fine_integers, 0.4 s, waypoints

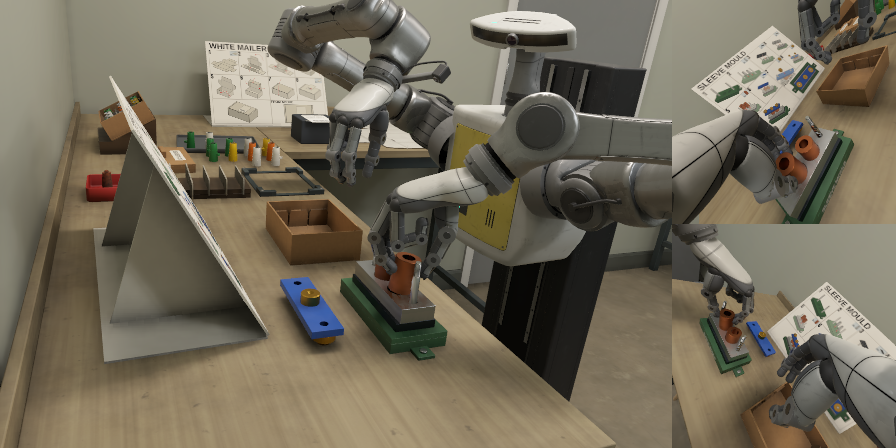R 470 116 153, 0 0 -100, 89 45 0, 42, tips 14 21 134, 26 80 135, 7 80 135, -11 43 71. L 500 329 93, 9 -6 -99, -83 54 -11, 26, tips 15 -28 134, 26 -70 135, 7 -69 135, -11 -47 60. Base. Camera 882 892 388, -41 -84 -35, -91 41 8
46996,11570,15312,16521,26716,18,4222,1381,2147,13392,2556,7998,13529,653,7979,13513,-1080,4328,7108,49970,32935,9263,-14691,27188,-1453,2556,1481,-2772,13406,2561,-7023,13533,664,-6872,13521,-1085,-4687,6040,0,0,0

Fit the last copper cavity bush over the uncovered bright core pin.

46994,11524,15323,16520,26712,20,4211,1353,2089,13391,2554,8002,13527,650,7984,13510,-1083,4350,7090,50348,32637,8857,-14925,27620,-98,1108,1381,-4472,13006,2433,-6021,13267,633,-6165,13241,-1083,-4615,6074,11,9,3
